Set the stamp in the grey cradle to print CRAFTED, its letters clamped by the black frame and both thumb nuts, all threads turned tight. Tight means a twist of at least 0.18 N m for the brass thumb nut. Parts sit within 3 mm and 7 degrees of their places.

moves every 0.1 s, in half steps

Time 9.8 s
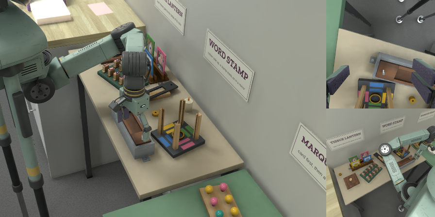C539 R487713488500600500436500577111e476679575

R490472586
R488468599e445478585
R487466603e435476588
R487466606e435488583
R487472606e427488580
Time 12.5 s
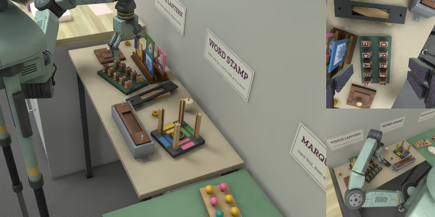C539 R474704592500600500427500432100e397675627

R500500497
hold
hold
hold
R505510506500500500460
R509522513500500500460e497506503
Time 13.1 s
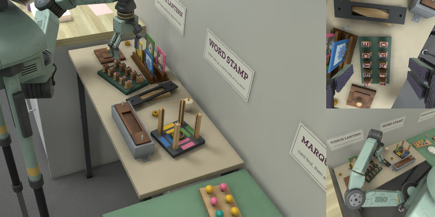C539 R474704592500600500427500432100e397675627

R516542523500500500460
R522556532501502499460
R527568535501502499460
R526566533500502500460
R519550526499502499468
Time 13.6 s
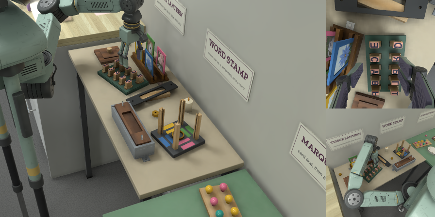C539 R480719600500600500426500433063e398682629

R511530517
R505514509
hold
hold
hold
R499510501
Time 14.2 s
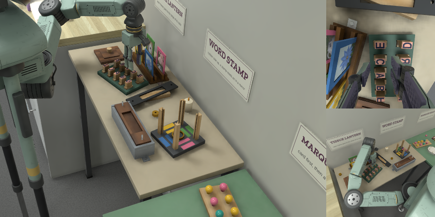C539 R481723602500600500425500433040e398685630

R499522501501498501500
R498536504
R500542503
R499536501
R500528500
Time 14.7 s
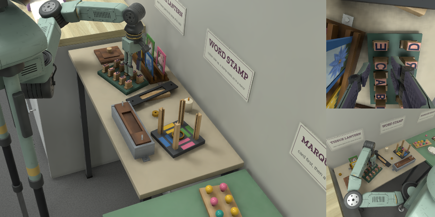C539 R481731603500600500426500433040e398689632

R500514500
hold
hold
R500500500500500500478
hold
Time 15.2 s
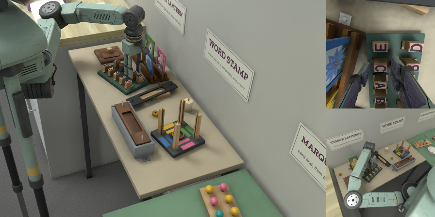C539 R481733603500600500426500433037e397690632

hold
hold
hold
hold
R500498500
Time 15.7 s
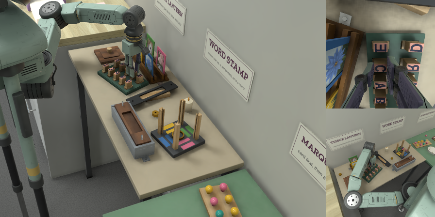C539 R481733603500600500426500433024e397690632

R500494500
R500486500
R500470500
R500454497
R501436480
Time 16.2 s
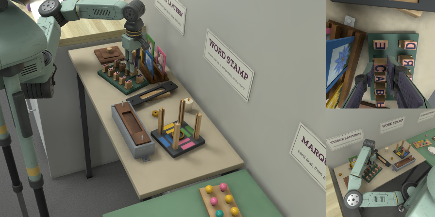C539 R481726602500600500426500433024e398687631

R503428462
R505440429501504499500
R506464407501508499500
R508476394501512499500
R508478391500512497500
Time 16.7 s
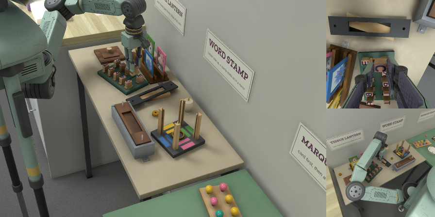C539 R482714581501600502422502437024e406676627

R508480391502514496500
R508484391502514496500
R508490388502514496500e574484474
R508494391500514497500e584498473
R508496391500514497500e586496466
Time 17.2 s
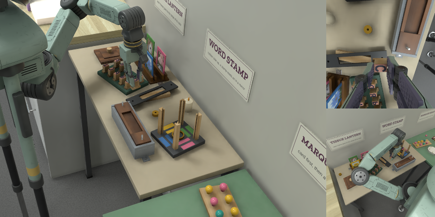C539 R484711552505600504415506448024e424670620

R508498391500514497500e593502459
R508500388502512496500e592498452
R509504390502512496500e592502444
R508504388502512496500e593504435
R508506394499512496500e581502432
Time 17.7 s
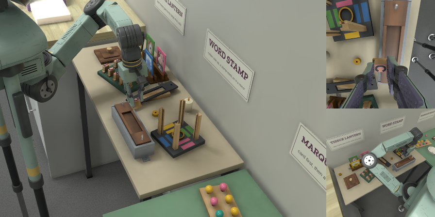C539 R486711526508600505410509457024e448669605

R506506407e574510436
R505506421499504499500e563512441
R503508445e540506457
R503504465
R502502484
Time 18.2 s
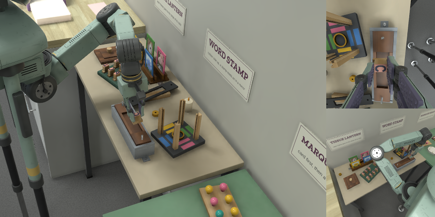C539 R487712508509599505409510460024e462670591

hold
hold
hold
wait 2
R499504501500502500500
R497512500
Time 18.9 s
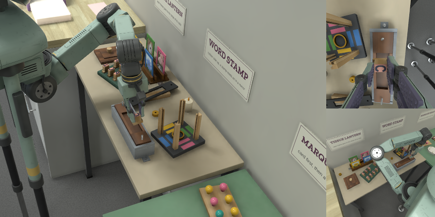C539 R488713507509599504409510460024e462670591

R497518500
R500522500
R500524500
R500526500
R500524500
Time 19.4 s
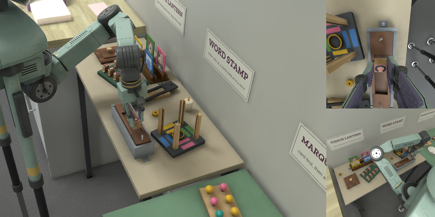C539 R487719508509599504409510461024e463673592

R500518500
R499512499
R499508499
R500506500498500504500
R503508500497500508500
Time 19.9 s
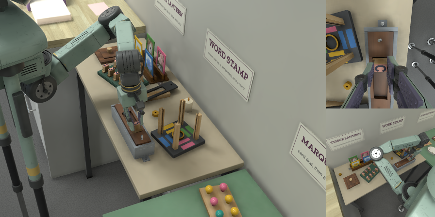C539 R487722507509600504408509461024e463674593

R504510499495500510500
R506510497495500510500
R504508499497500508500
R503506500
R503504500499500501500
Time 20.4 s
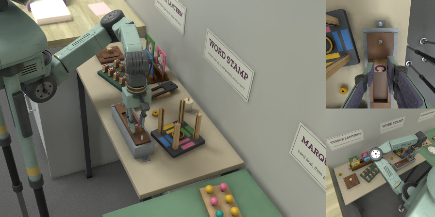C539 R488724507501600501408501461024e465677593

hold
hold
R500504500500500500516
hold
hold
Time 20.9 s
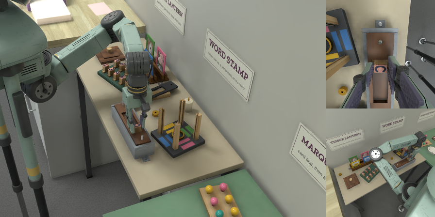C539 R488724507500600500408500461028e465678593

hold
hold
hold
R501494501
R500484500
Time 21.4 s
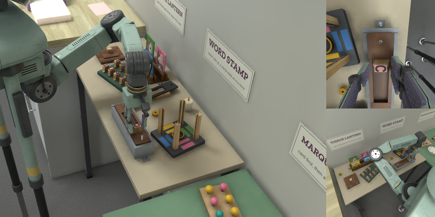C539 R488724507500600500408500461040e465678593

R498468507500498500500
R495454521500494500500
R491460546500476500500
R485478574500448500500
R483494584500426500500
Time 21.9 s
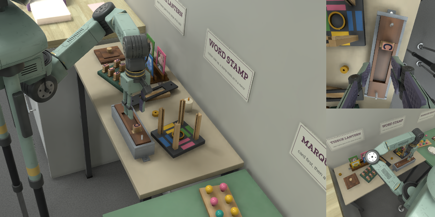C539 R486716519501600500421501439040e457673600

R482500577500414500500e436496557
R485500569501408501500e447508549
R487500565501408501500e442498543
R488500566500406500500e432488539
R487500565500406500500e441502539
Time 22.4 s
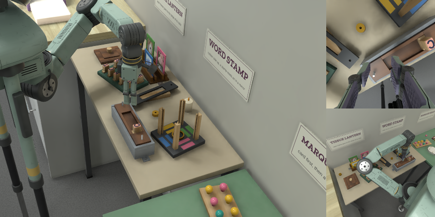C539 R482716537501600500491500400040e440672613

R487500565500406500500e438500533
R487500565500406500500e438500531
R487500565501408501500e440502529
R485500563499410501500e436496522
R487500565499408501500e430492519
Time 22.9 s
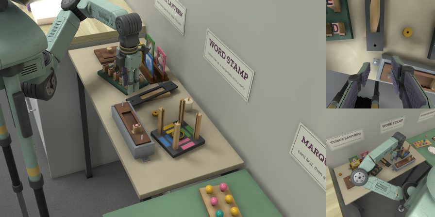C539 R479716553500600500569500427040e424673621

R487500565500406500500e439502519
R488502563501408501500e439498514
R488504563501410501500e440500512
R487504565500408500500e443508512
R487508565501408499500e439500508
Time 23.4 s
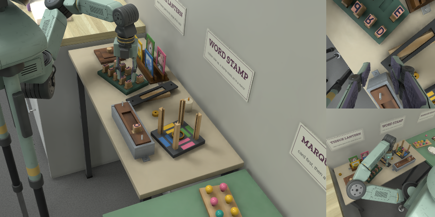C539 R475716570500600499600500501040e407673625

R485516566500408500500e431486496
R485520569501408501500e428478491
R486524570500420500500e435486492
R486528567500442500500e445498497
R487526556500466500500e459508500
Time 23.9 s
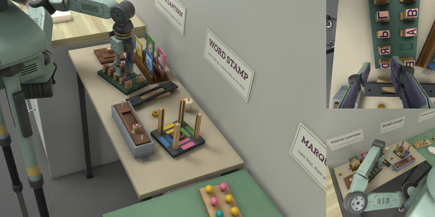C539 R471723588500600499577501564040e390671624

R490520539503484500500e474510502
R495512521
hold
R501500501
hold
hold
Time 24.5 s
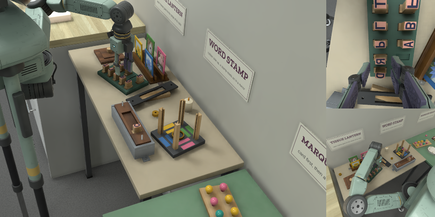C539 R471725592500600500574500567040e387672625

R500510500
R500520500
R500530500
R500534500
R500532500
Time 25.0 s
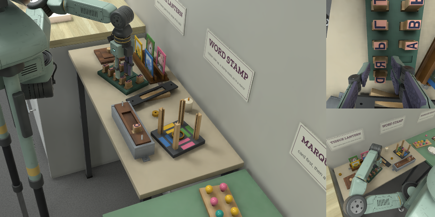C539 R471730592500600501574500567040e387674625

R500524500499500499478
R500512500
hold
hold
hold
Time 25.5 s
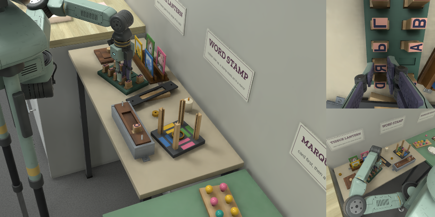C539 R471733592500600500574500567024e387675626

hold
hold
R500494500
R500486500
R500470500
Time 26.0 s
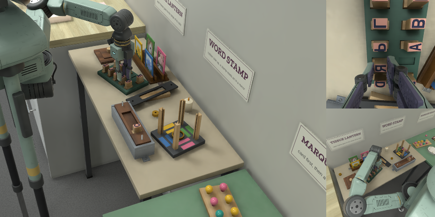C539 R471732592501600500574500567024e386675626

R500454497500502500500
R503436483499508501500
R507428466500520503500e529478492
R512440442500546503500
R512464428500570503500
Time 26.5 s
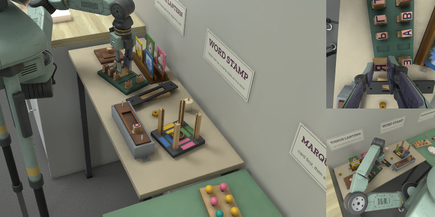C539 R472717585500600500584500554025e392670624

R514480427499586501500
R511486435499590501500e573526511
R510488441498590504500e578528507
R510488441500588503500e579522500
R512488440500590503500e582520494
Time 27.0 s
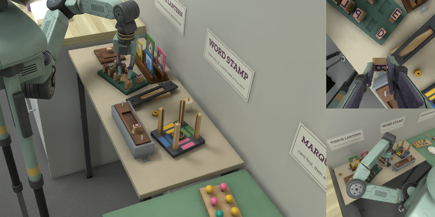C539 R475713568497600501597503477024e411675625

R510490441501590501500e582520489
R510492441503590503500e584520484
R512494440503590503500e572500477
R513494438501592501500e560488471
R511496438501590501500
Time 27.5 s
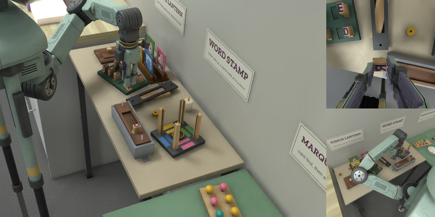C539 R478710552497600505550506414024e430676620

R511498438501592501500e563502468
R512500440503592500500e553492466
R512500440503590500500
R510500441501590499500e558508465
R512504440501590499500e545498466
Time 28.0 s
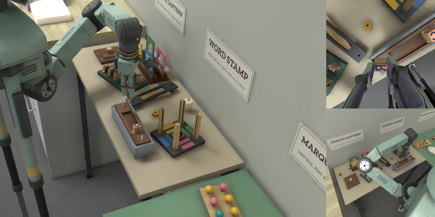C539 R481710536502600508470508405024e446677611

R512504440501588499500e545500463
R512504434501588499500
R515504428501586499500e554508455
R514506430501568499500e537486455
R512506431500548497500e531484454
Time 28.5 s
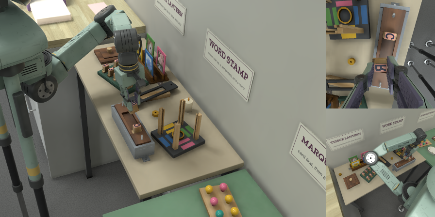C539 R484711519508599506414510451024e459676600

R507506449499524499500e524492467
R507504466497510500500e516498476
R503502486e507500490
hold
R500500500
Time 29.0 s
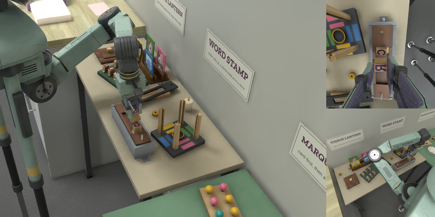C539 R485712511509599504409510461024e463675594

hold
hold
R499506501
R500512503
R500520503
R500524500
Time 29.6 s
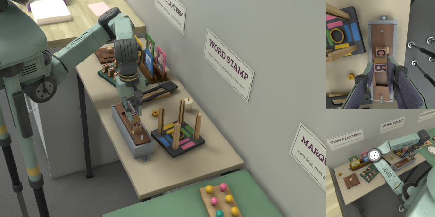C539 R485715511510599504409510460024e463676595

R500526500
R499526501
R500522500
R500516500
R499512499
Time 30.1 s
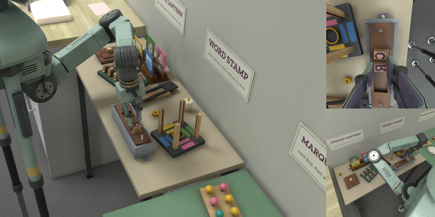C539 R485720511510599504409510460024e463678596

R497508500
R500508500498500504500
R504508499498500507500
R506510497495500510500
R506508497495500510500
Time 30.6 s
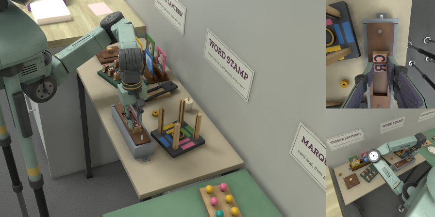C539 R486723511504600502408505460024e464681596

R506506500497500508500
R503506500497500506500
hold
R500506500
hold
hold
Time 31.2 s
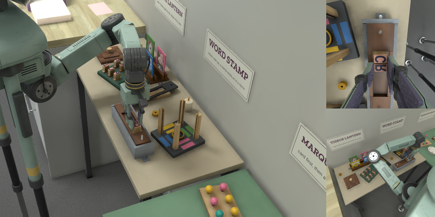C539 R486723511500600500408500460024e465683596

R500506500500500500516
hold
hold
hold
hold
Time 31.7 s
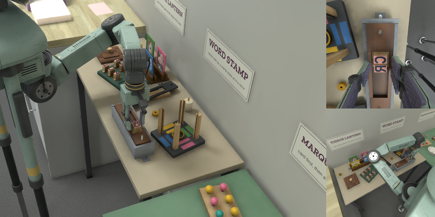C539 R486724511500600500408500460040e465683597

hold
R500494500
R500484500
R500468508500498500500
R498454527500494500500
R494460552500478500500
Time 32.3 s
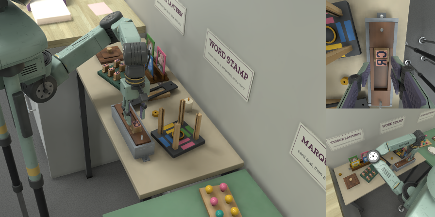C539 R486718513501600500409501459040e463680598

R490478583500450500500
R490496594500428500500
R490500589500414500500e420486561
R490500578501408501500
R490500575501406501500
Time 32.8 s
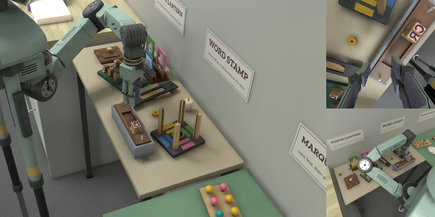C539 R484715535501600500452500412040e444676613

R492500573500406500500
R492500573500406500500
R492502573500406500500e431498529
R492504573500408500500e441512528
R493504575500406500500e434500520
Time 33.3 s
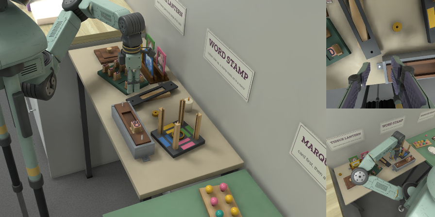C539 R482716554501600500534500406040e424673621

R492506576501404501500e433494516
R489508573500406500500e443510518
R492510573500408500500e440502512
R492512573500406500500e439496508
R492512573500404500500e449508510
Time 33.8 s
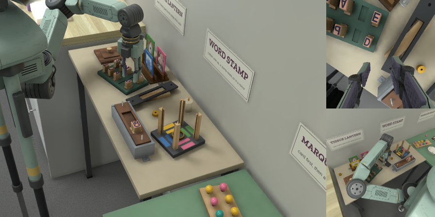C539 R479718574500600500594500465040e406673625

R491514572500406500500e450506505
R493514575500404500500e448496500
R492512576501408501500e457508504
R490514580500410500500e457512504
R490518586500422500500e456506500
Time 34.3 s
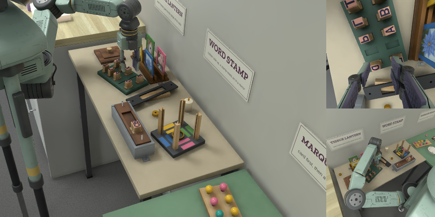C539 R477722594500600499588500547040e394676627

R490514580503444500500e462500497
R491512566503466500500
R494510547500486500500
R498506527500496500500
hold
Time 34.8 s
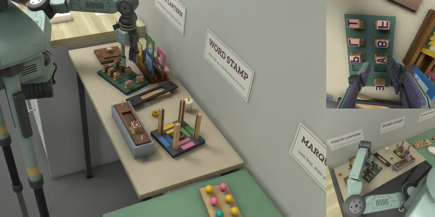C539 R475725609500600499571500570040e387677627

hold
hold
R500508500500502500500
R500520500
R500530500500502500500
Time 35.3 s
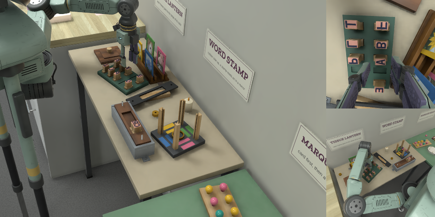C539 R475726609500600500571500570040e387677627

R500536500500502500500
R500532500
R500524500500502500478
R499512499
hold
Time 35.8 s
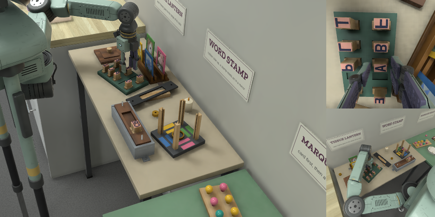C539 R475733609500600500573500569036e387680628

R500500500
hold
hold
R500498500
R500494500
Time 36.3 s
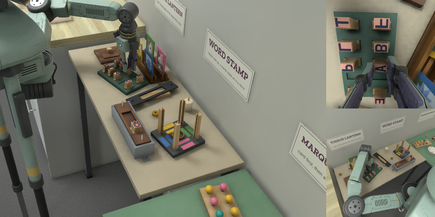C539 R475733609500600500572500569024e387680628

R500486500
R500468500
R500452497
R502434482500508500500
R504428458500520500500e520476492
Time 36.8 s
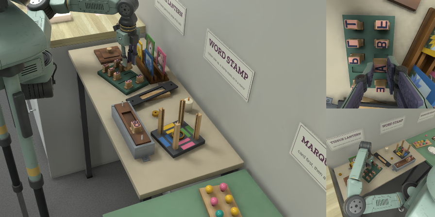C539 R475726609500600500573500569024e388676626

R507442431500544500500
R507464414500570503500
R507480414498586504500
R507484425498590504500
R507486428498594504500e563524509
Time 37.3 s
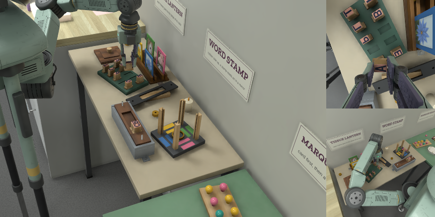C539 R477714588498600500599502513024e399675627

R508486430500592503500e571524505
R506490431500590503500e571520499
R505490429500592503500e561498489
R507492428500594503500e556486483
R507494428503592503500
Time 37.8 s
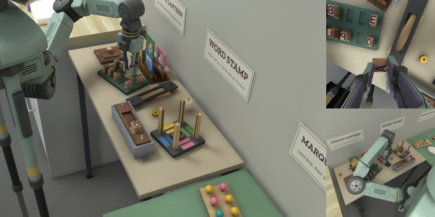C539 R479711570497600503576504435024e416677625

R507496428501592501500
R507498428501594501500e560494476
R506500431501590501500e555490473
R507500428503592500500
R508500430501592499500e566508471
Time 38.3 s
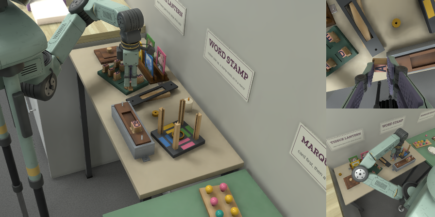C539 R480710551500600507503507400024e433676619

R508500430501592499500e553492466
R506500431501592499500e555498465
R507502428501592499500
R508506421501590499500
R508506415501584499500e554494452
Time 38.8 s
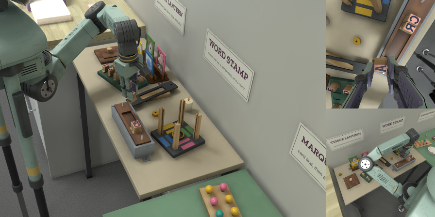C539 R482711532507600507429509431024e450678609

R507506417501566499500e543480449
R507506425500544497500e538484453
R505506444499522499500
R504504466
R502500484
